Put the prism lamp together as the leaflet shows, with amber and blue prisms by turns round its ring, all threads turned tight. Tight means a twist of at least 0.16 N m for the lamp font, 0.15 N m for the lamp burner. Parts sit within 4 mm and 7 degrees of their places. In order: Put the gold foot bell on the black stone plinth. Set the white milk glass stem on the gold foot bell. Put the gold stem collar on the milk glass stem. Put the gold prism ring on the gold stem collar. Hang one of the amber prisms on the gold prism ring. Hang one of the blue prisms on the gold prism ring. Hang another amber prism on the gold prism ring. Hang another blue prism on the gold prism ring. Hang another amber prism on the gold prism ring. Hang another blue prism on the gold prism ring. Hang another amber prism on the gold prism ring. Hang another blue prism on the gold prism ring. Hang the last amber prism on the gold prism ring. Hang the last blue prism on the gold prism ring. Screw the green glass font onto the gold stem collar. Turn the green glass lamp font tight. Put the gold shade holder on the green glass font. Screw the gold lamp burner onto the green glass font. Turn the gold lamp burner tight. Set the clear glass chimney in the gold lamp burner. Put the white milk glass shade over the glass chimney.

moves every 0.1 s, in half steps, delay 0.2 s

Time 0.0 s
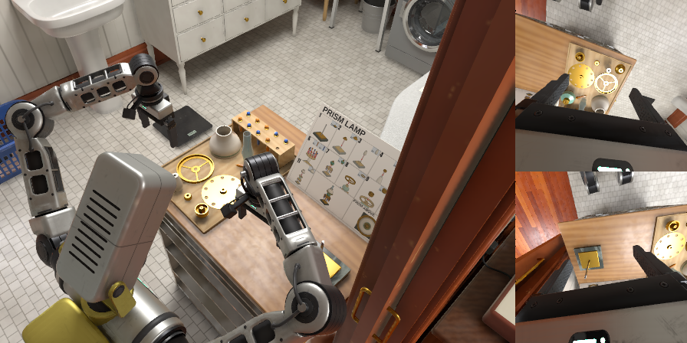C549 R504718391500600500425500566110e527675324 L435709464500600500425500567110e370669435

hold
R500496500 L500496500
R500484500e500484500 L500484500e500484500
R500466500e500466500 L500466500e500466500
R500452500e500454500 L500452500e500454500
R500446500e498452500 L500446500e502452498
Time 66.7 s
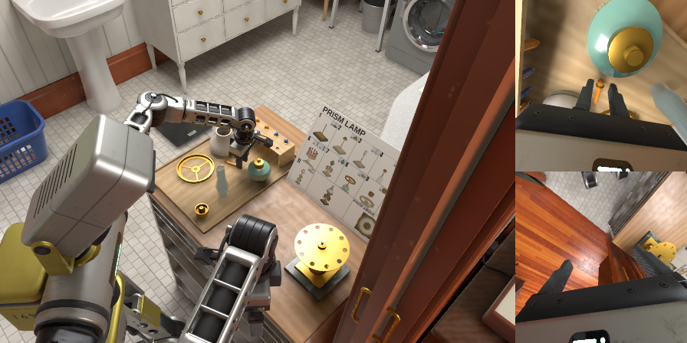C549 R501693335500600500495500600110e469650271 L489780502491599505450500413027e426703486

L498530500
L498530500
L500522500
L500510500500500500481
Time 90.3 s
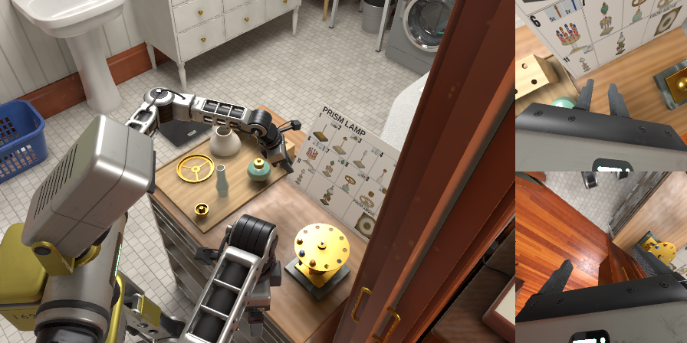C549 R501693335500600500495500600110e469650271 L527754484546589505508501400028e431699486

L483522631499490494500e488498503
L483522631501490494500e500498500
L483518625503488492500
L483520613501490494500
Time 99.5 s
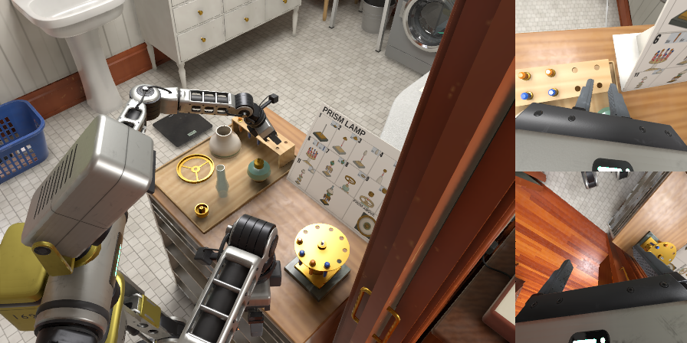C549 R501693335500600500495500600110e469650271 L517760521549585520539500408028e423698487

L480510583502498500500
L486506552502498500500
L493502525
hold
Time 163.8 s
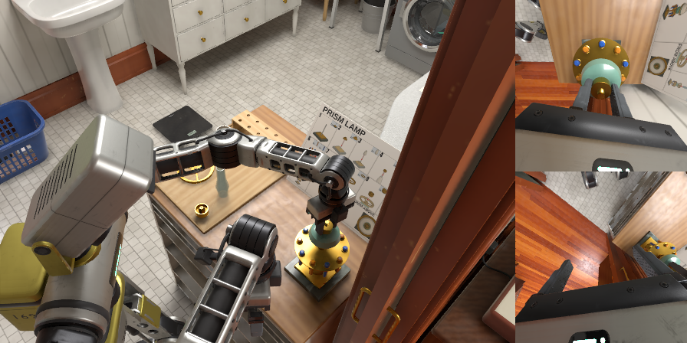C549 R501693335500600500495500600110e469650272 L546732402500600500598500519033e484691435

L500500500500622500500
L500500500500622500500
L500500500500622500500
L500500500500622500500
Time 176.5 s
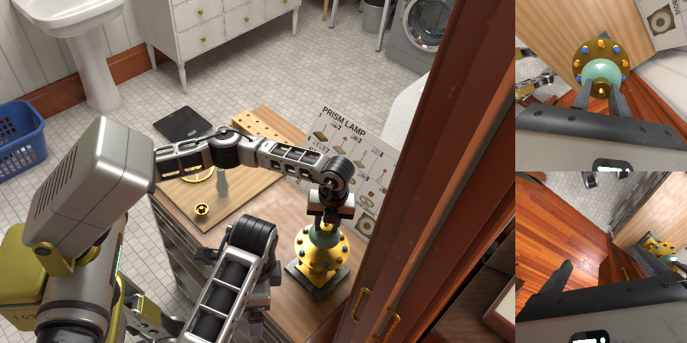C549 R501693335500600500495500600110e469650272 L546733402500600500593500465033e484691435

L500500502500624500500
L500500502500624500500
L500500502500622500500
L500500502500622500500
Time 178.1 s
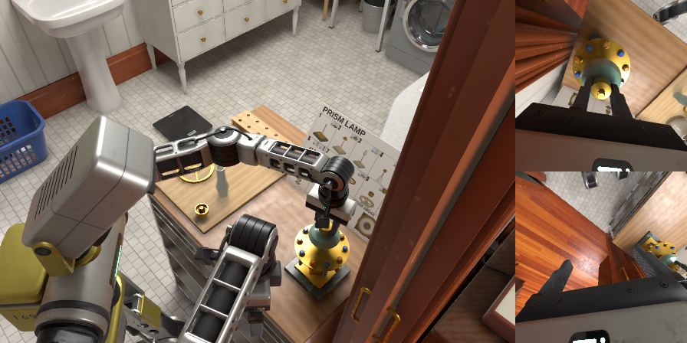C549 R501693335500600500495500600110e469650272 L546733402500600500431500572033e484690435

L500500500500624500500
L500500500500614500510
L500500500500572500509
L500500500500528500500
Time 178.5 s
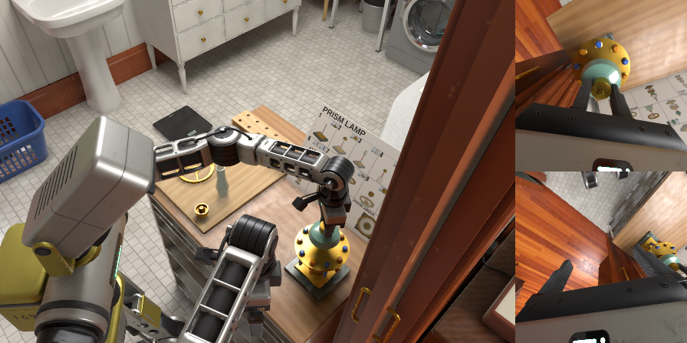C549 R501693335500600500495500600110e469650272 L546733402500600500513500599038e484690435

hold
hold
hold
hold
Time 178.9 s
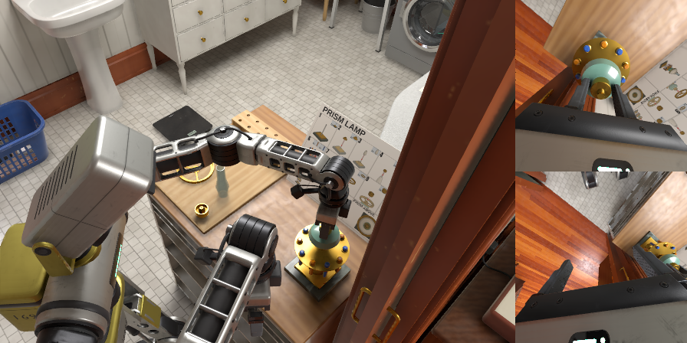C549 R501693335500600500495500600110e469650272 L547733402500600500534500594042e484690435

L500500500500454500500
L500500500500406500500
L500500500500386500500
L500502500500386500500
L500502500500386500500
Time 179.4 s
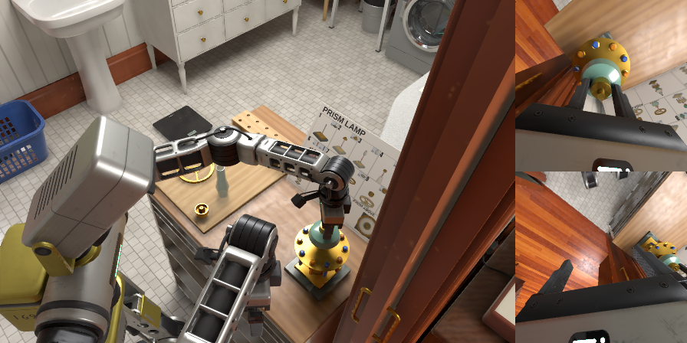C549 R501693335500600500495500600110e469650272 L547733402500600500471500596042e484690435

L500500500500386500500
L500498500500386500500
L500500500500386500500
L500500500500386500500
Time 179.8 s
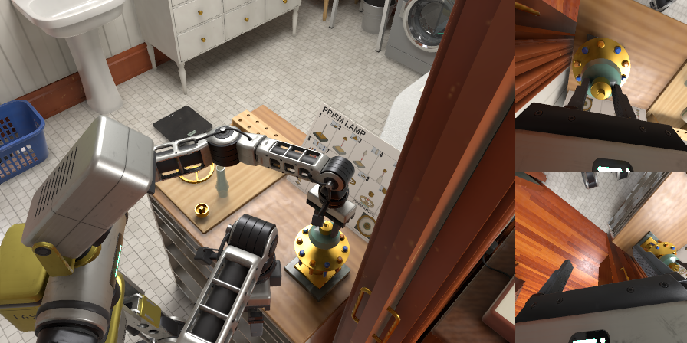C549 R501693335500600500495500600110e469650272 L547733402500600500415500552042e484690435

L500500502500386500500
L500500502500386500500
L500500500500386500500
L500500500500386500500
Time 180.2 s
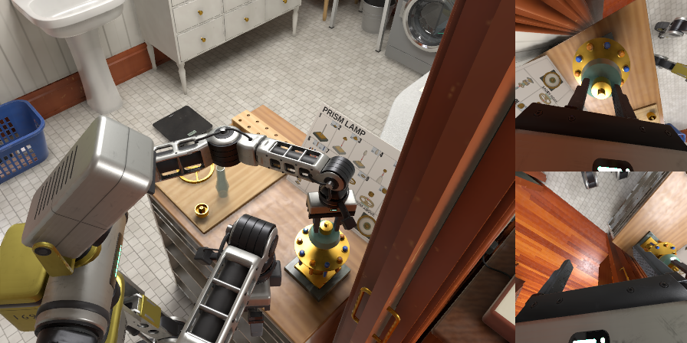C549 R501693335500600500495500600110e469650272 L547733402500600500404500472042e484690435

L500500500500386500500
L500500500500386500500
L500500500500386500500
L498500500500386500500
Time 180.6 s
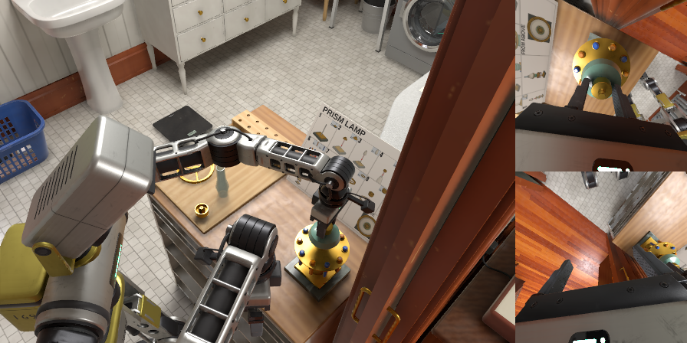C549 R501693335500600500495500600110e469650272 L547733402500600500456500410042e484690435

L498500500500386500500
L500500500500386500500
L500500498500392500480
L500500498500432500500
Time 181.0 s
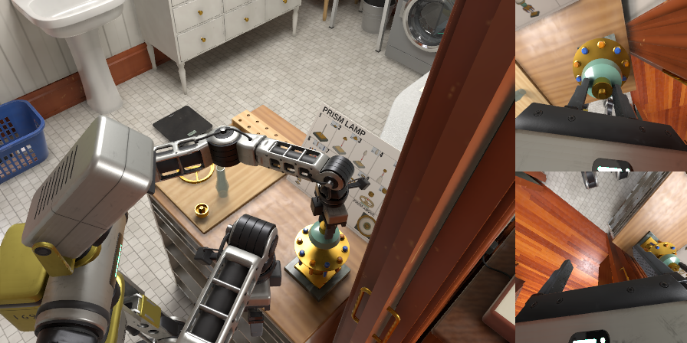C549 R501693335500600500495500600110e469650272 L546733402500600500538500407042e484691436

L500500500502474500500
hold
hold
hold
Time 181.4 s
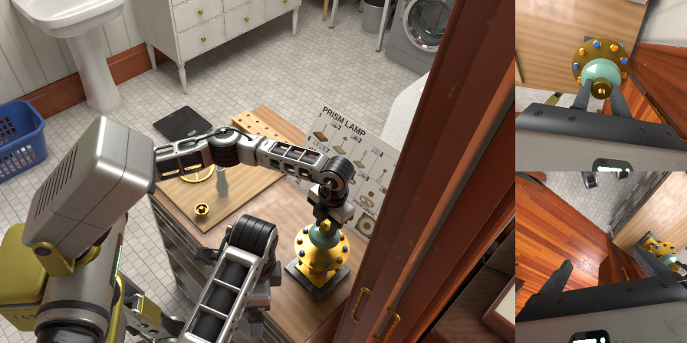C549 R501693335500600500495500600110e469650272 L546733402500600500564500423033e484691435

L500500502500548500500
L500500502500596500500
L500500502500616500500
L500500502500618500500
L500500502500618500500
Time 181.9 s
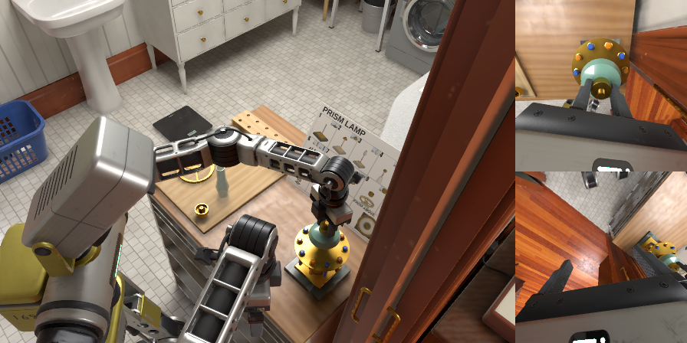C549 R501693335500600500495500600110e469650272 L546733402500600500525500403033e484691435

L500500502500618500500
L500500502500618500500
L500500502500616500500
L500500502500616500500
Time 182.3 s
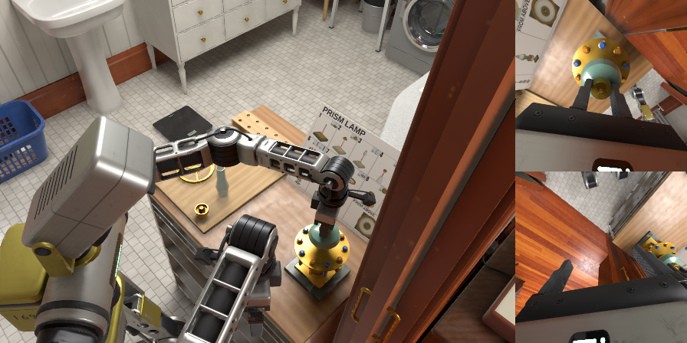C549 R501693335500600500495500600110e469650272 L546733402500600500442500418033e484690435

L500500502500618500500
L500500502500618500500
L500500502500618500500
L500500500500618500500
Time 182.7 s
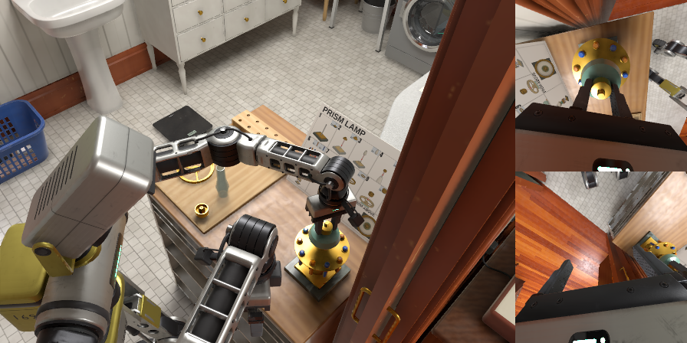C549 R501693335500600500495500600110e469650272 L546733402500600500400500501033e484690435

L500500500500612500500
L500500500500588500500
L500500500500564500500
L500500500500552500500
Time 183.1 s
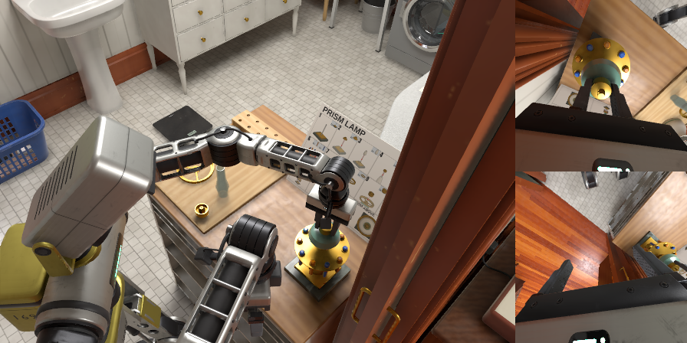C549 R501693335500600500495500600110e469650272 L546733402500600500429500570033e484690435

L500500500500548500500
L500500500500548500500
L500500500500548500500
L500500500500550500500
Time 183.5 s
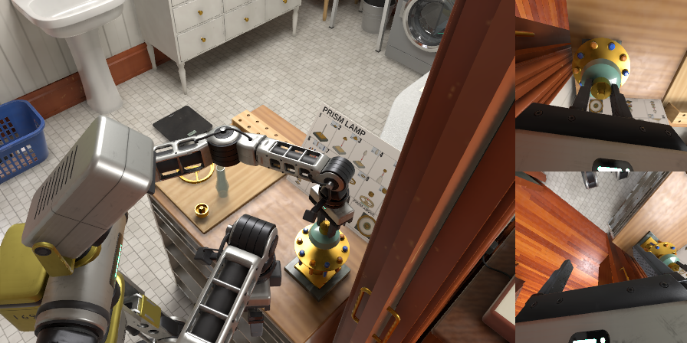C549 R501693335500600500495500600110e469650272 L547733402500600500454500589033e484690435

L500500500500546500500
L498500500500530500500
L498500500500516500500
hold
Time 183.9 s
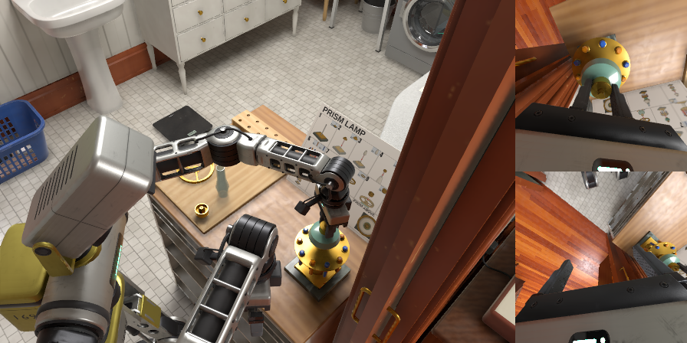C549 R501693335500600500495500600110e469650272 L547733402500600500483500599033e484690435

L500500500
hold
hold
L500500500500502500516
hold
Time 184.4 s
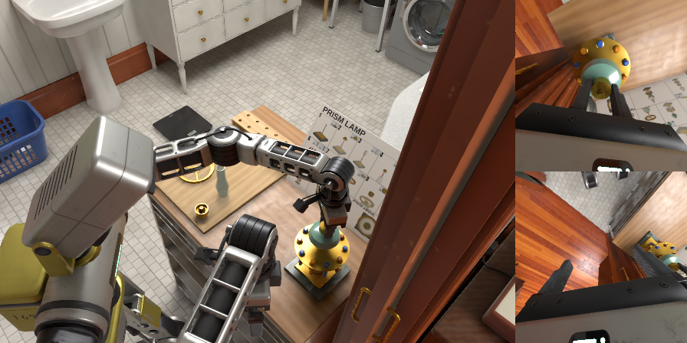C549 R501693335500600500495500600110e469650272 L547733402500600500486500599033e484690435

hold
hold
L500498500
L500484500
L496468502
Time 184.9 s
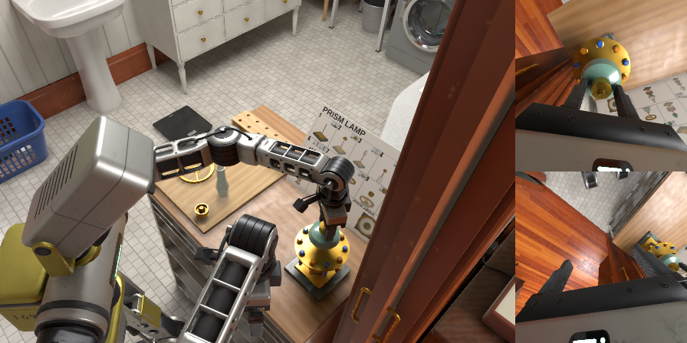C549 R501693335500600500495500600110e469650272 L547733402500600500487500599049e484690435

L480450516500494500500
L458444535500486500500
L435460560500478500500
L414486577500472500468e442494610
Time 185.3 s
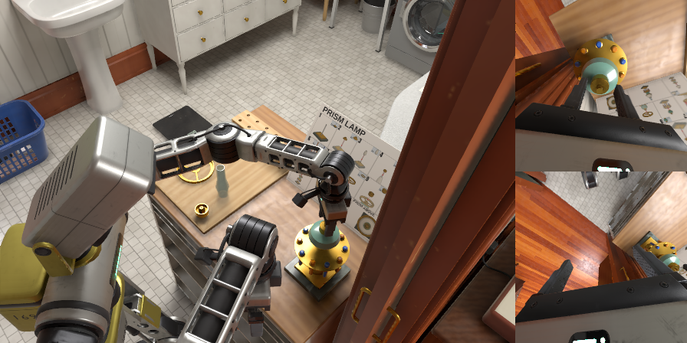C549 R501693335500600500495500600110e469650272 L542724405500600500483500599049e481686441

L405506584498468502500e425502616
L401516582498468502500
L403522582500468502500
L405526582500468502500
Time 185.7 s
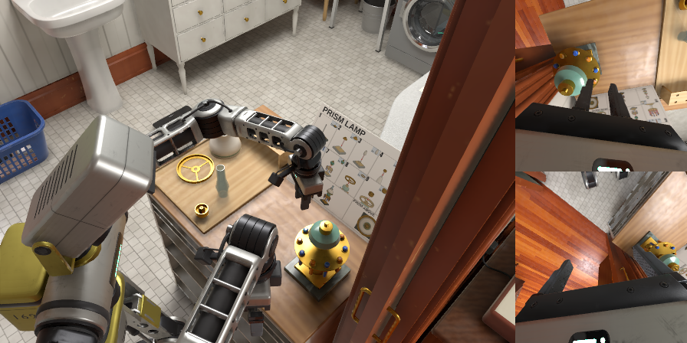C549 R501693335500600500495500600110e469650272 L526723420501600500465500594017e467686464

L405528582498468502500
L405532580498468502500
L405536580500468502500
L407538580500470502500
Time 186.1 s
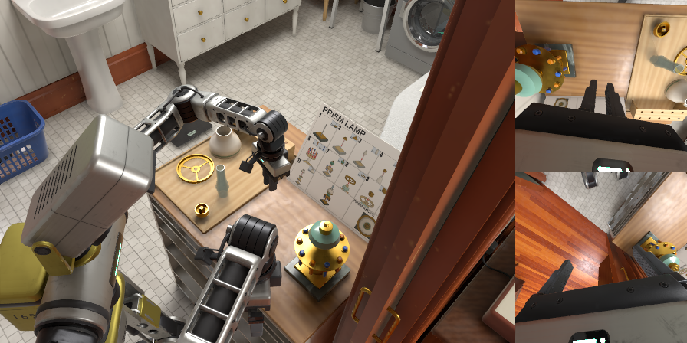C549 R501693335500600500495500600110e469650272 L504729439501600500442501581017e446691480

L409540579500470502500
L409542579500470502500
L408544577500470502500
L410546577500470500500
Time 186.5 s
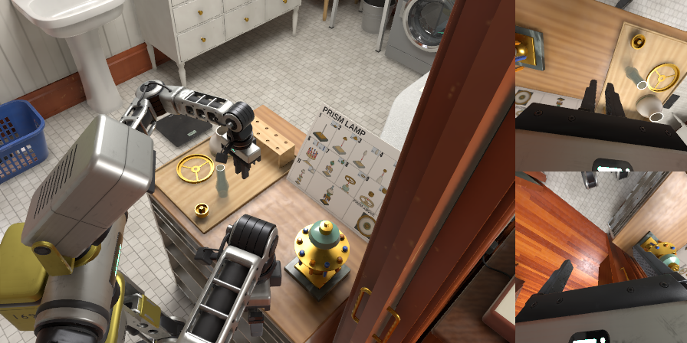C549 R501693335500600500495500600110e469650272 L484738456500600500425500566017e420694488

L412548575500470500500e382504490
L412552575500470502500e389504481
L414554575500472502500e398502474
L414558575500472500500e410498470
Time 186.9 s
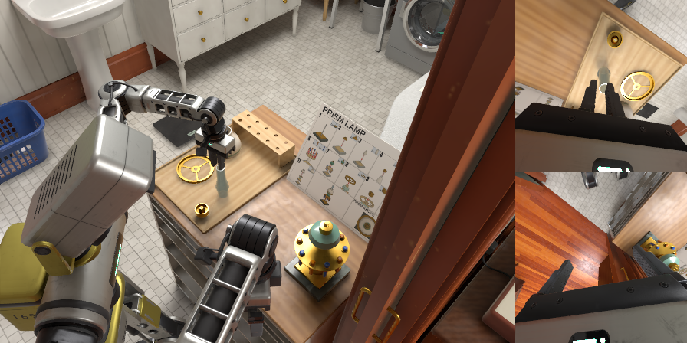C549 R501693335500600500495500600110e469650272 L468747471500600500414500551017e395695486

L416562572500472500500e420498467
L420566570500474500500
L421572568502474502500
L425574565502474500500
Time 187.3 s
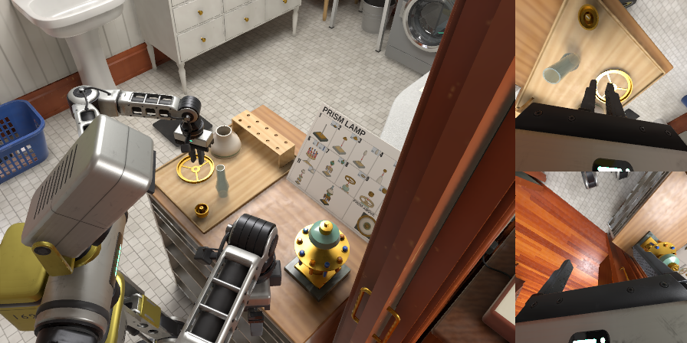C549 R501693335500600500495500600110e469650272 L450759486500600499405500532017e377694479

L432576558500478500500e474504485
L441572549500482500500e485510492
L460556535502486500500e496510498
L476536521502492500500
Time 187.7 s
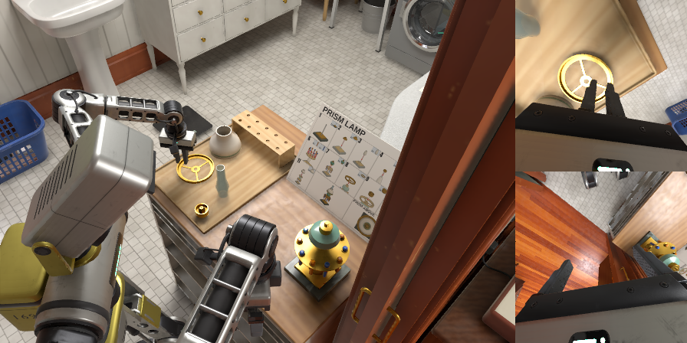C549 R501693335500600500495500600110e469650272 L434777501500600499401500513017e372695476

L489518507
hold
L500500500
hold
